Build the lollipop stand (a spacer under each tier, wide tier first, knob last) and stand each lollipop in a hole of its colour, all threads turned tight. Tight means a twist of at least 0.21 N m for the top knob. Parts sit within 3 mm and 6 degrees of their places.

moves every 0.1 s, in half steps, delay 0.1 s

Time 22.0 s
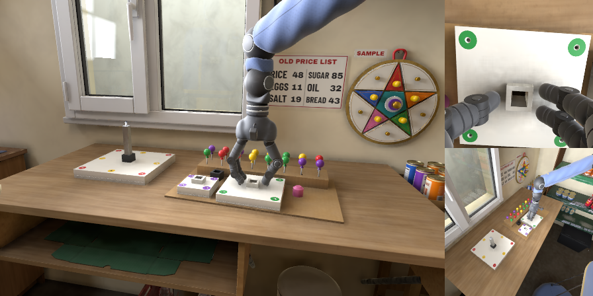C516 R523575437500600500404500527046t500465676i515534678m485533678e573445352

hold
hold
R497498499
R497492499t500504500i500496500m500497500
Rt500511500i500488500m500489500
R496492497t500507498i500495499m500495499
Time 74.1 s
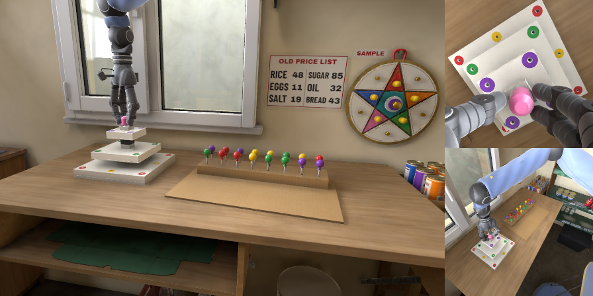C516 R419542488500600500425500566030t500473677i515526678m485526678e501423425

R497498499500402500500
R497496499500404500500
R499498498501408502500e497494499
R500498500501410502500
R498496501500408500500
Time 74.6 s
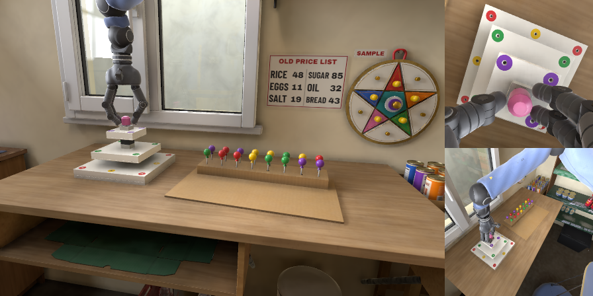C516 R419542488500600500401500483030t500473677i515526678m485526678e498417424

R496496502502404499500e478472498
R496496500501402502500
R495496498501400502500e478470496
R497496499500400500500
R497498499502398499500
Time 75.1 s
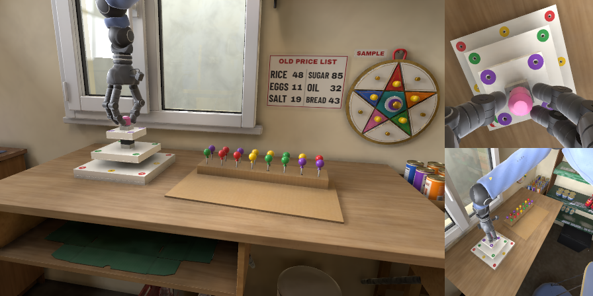C516 R419542488500600499452499412030t500473677i515526678m485526678e493409423

R496498500503396501500e472470494
R496496497501396502500
R496494497500396500500
R496496497500396500500e466468496
R496498497501396502500
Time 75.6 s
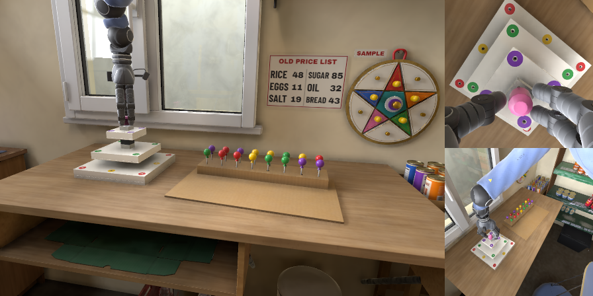C516 R418542488500600500545500411030t500473677i515526678m485526678e486399421

R496498497501396502500e465468494
R496498497500398500500
R495496496502398499500
R498496496503396501500
R498496496501396502500e459472490
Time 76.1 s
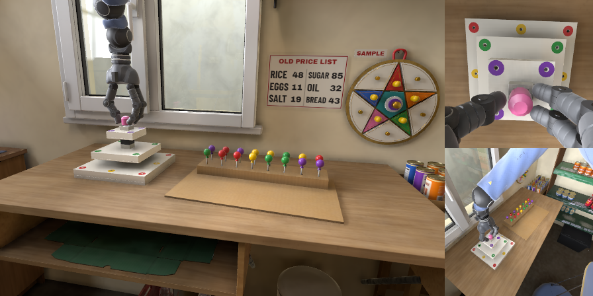C516 R418542488500600500599500485030t500473677i515526678m485526678e475390419

R498496496500398500500
R496496497500400500500
R498496496500408500500
R498498496500440500500e487496500
hold
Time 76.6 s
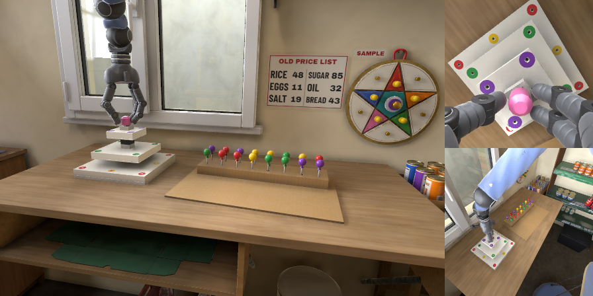C516 R418542488501600500574500568030t500473677i515526678m485526678e464382416

hold
R499498498500500500500
hold
hold
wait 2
R497496499t500502499i500498499e510510506
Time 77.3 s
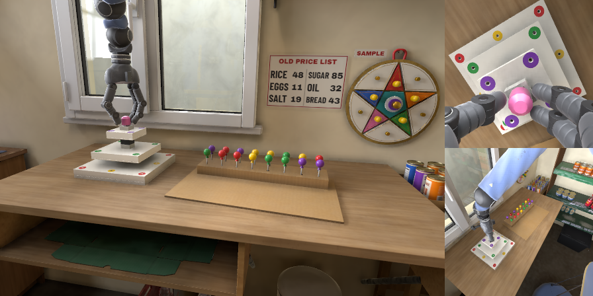C516 R418542487500600500571500571030t500473677i515526678m485526678e464381416

R497494499t500506498i500495498m500497499e517514507
R499494498t500505500i500494500m500496500
Ri500496500
Rt500498501i500497501m500497501
Ri500501500m500496500
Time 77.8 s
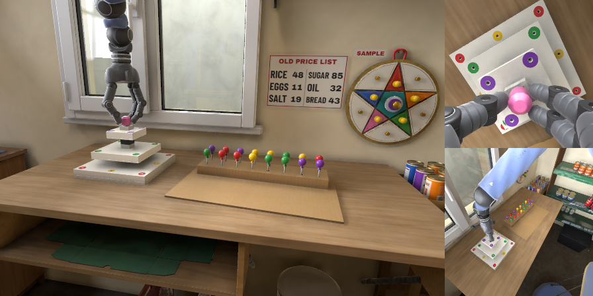C516 R418541488500600500571500571023t500476677i515521678m485523678e467382416

Rm500495500
Rt500508497i500495498m500496498
Rt500513496i500492497m500494497
Ri500492498
Rt500512496i500492497m500493497
R497496499500508500500t500513495i500490497m500491497
R497496499500544500500t500514495i500489497m500490497e536530512
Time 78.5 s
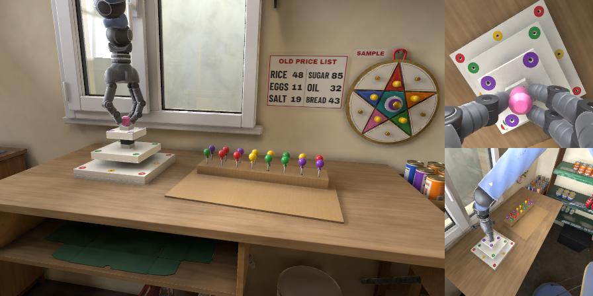C516 R418542487500600500571500571020t500478676i515520677m485520677e466382416

R497496499500582500500
R498498501500600500500t500514495i500488496m500489496
R496498502499604498500t500518493i500486495m500487495
R496498500499604498500t500520491i500485494m500485494e534540516
R496498502500604500500t500520492
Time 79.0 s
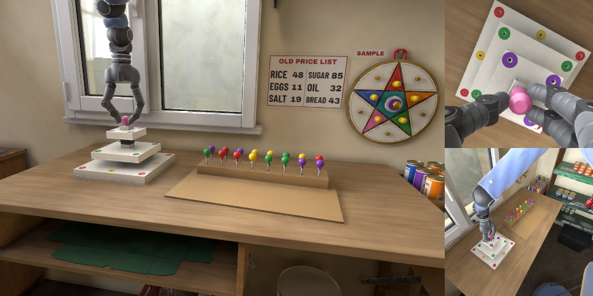C516 R418542488500600500600500509019t500478676i515519678m485520677e477391419

R498498501500604500500
R500498500499604498500e530540514
R500498500499604498500
R498498501499604498500
R500498500499604498500e526540511
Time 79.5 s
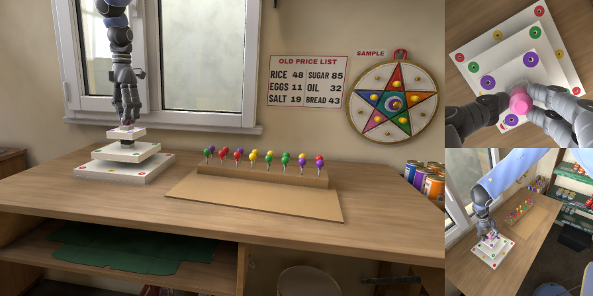C516 R418542488500600500564500423018t500479676i515519677m485520677e487400421

R500498500499604498500
R499498498499604498500
R501498497500604500500e525542509
R501498497500602500500
R501498497499600498500e518536508
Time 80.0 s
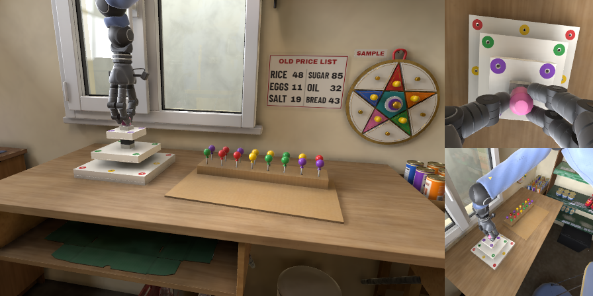C516 R419542489500600500473500404018t500479676i515519677m485520677e495410423

R499498498499600498500
R498498496499600498500e513532507
R498498496500600500500
R498498496500598500500
R498498496499598498500e513536507
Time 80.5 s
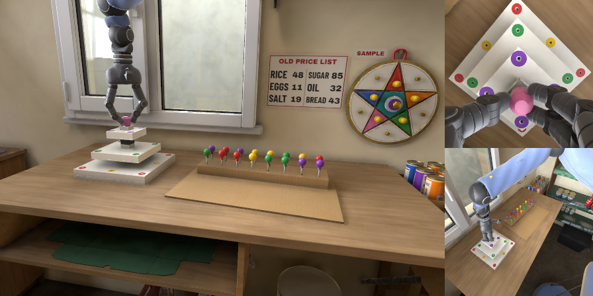C516 R419542488500600500407500464018t500479676i515520677m485520677e500419425

R497498495499600498500
R495498496500600500500e510530506
R495498496500598500500
R495498496500598500500
R496498497498600501500e507532505
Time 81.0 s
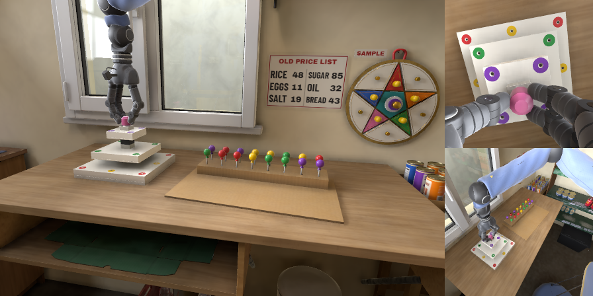C516 R419542488500600500414500552018t500479676i515520677m485520677e503427426

R496500497497600499500
R495498496499600498500t500518492i500483494m500485495
R495498498499600498500e505526504
R495500498500594500500t500515494i500487495m500488496
R496498497500562500500t500506498i500495499m500496499
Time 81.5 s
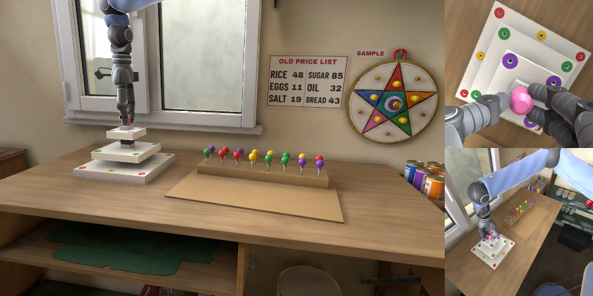C516 R419542487500600500490500599018t500479676i515519677m485520677e505434427

R496498497500524500500t500499500i500501500m500501500
Rt500498500i500502500m500502500
Rt500497500i500503500m500503500
Ri500503500m500503500
Rt500498500i500503500
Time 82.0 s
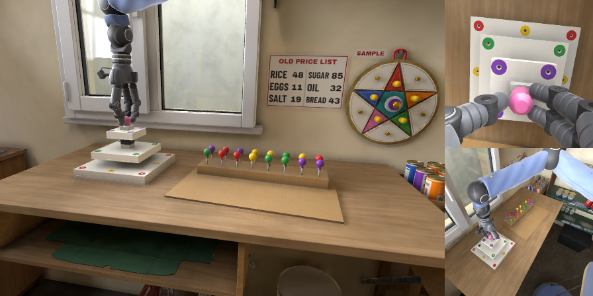C516 R418542487500600500518500598023t500476676i515522678m485522677e505436427

Rm500502500
R499498498500496500500t500498500m500501500e496492500
R499498498502466499500i500501500m500501500e486458496
R499496498502432499500i500501500e486450494
R499494498500412500500t500499500
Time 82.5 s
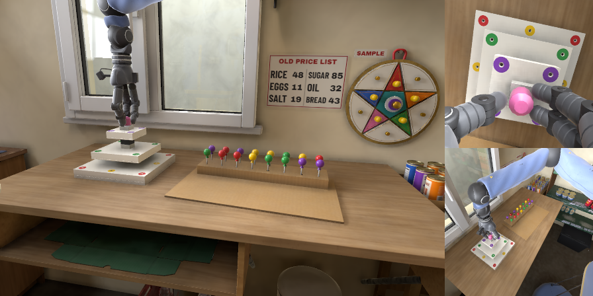C516 R418542487500600500500500600029t500473676i515525678m485525678e504432427

R499496498500404500500e494476497
R500498500501402502500m500501500
R500496500501400502500e491474496
R500498500500400500500
R498496501500402500500e485472497
